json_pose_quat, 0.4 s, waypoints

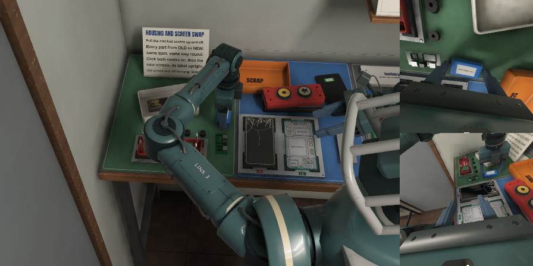R 365 4 148, 20 84 -51, 97 -23 -1, 52. L 549 197 20, 0 0 -100, 95 -32 0, 80. Base. Camera -308 417 1010, 62 -11 -77, -17 -98 0
{"right": {"position": [0.365, 0.004, 0.148], "rotation": [0.310, -0.682, -0.537, -0.388], "gripper": 0.052}, "left": {"position": [0.549, 0.197, 0.020], "rotation": [0.001, 0.813, 0.583, -0.001], "gripper": 0.080}, "base": [0.000, 0.000, 0.000]}

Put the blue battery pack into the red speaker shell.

{"left": {"gripper": 0.036}}
